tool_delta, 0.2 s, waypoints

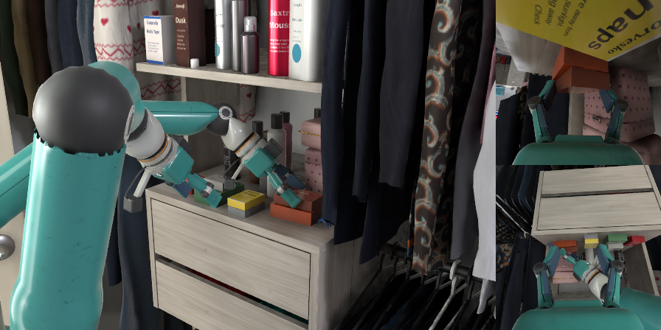R -92 345 895, 43 74 51, -77 -1 64, 66. L 105 404 1046, 71 69 -15, 21 0 98, 75. Camera 453, 0 31 95, 100 1 0

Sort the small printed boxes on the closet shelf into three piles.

R500500500 L501500498500501500476
